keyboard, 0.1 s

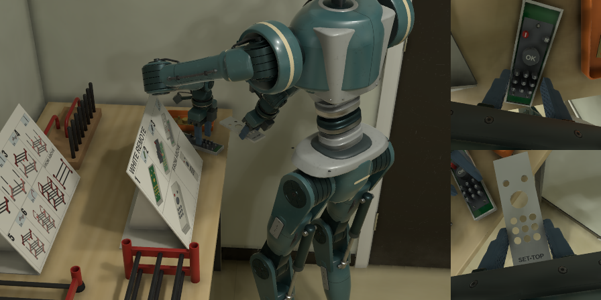R 80 1203 1850, -35 86 37, 72 0 69, 51. L -71 1232 1865, 0 100 0, 50 -1 87, 46. Base. Camera 1272, 0 57 82, 100 0 0

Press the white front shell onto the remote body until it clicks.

R> a13 f1 q3 x9 L> a10 r13 w5 l1 x38
